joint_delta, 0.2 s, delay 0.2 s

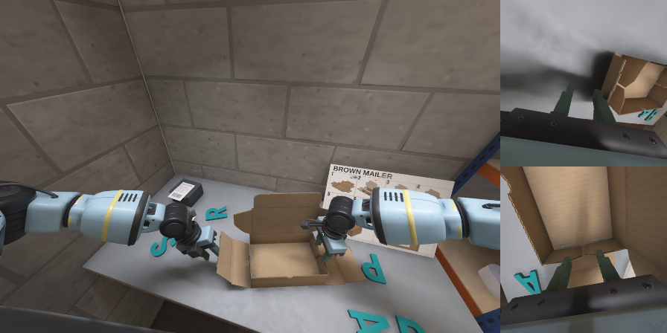R joints 96 38 -119 100 83 -60 -35, 426 -204 80, 2 2 -100, 98 17 2, 47. L joints 90 50 -117 113 80 -42 72, 368 172 80, 5 -37 -93, 14 -92 38, 36. Torso joints 519. Base. Camera 94 11 660, 81 9 -58, 11 -99 0

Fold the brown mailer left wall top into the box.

R499493483491503514499501 L478470519482506550503532
